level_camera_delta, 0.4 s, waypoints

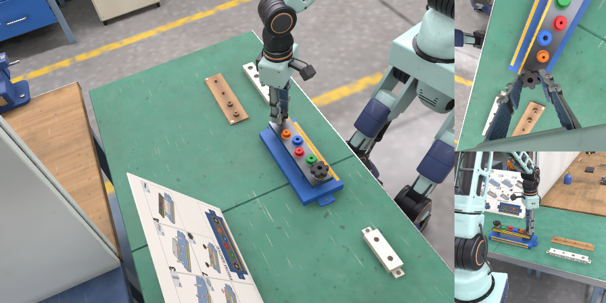R 39 734 702, 0 100 0, -47 0 -88, 38. Camera 841, -11 78 62, 99 13 0

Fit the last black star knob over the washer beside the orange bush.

R499502502500600500490
